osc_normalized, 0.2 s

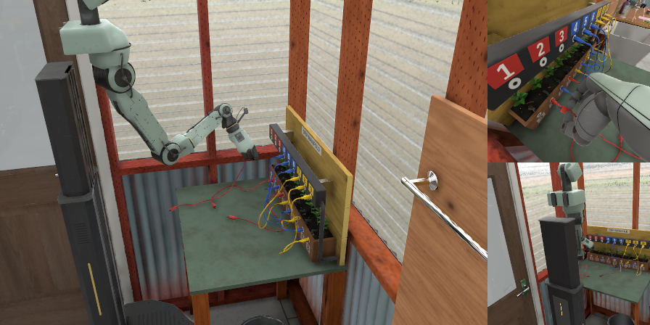R 636 234 194, 38 30 -88, 22 -95 -23, 0, tips 22 42 129, 25 67 131, 8 54 75, -13 52 67. Base. Camera 229 -1622 1121, 17 88 -45, 98 -20 -2

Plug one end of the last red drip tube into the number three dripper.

[0.097, 0.083, -0.245, 0.079, 0.104, -0.073, 1.00, 0.000, 0.000, 0.000, 0.000, 0.000, 0.000, 0.000, 0.000, 0.000, 0.000, 0.000, 0.000, 0.000, 0.000, 0.000]
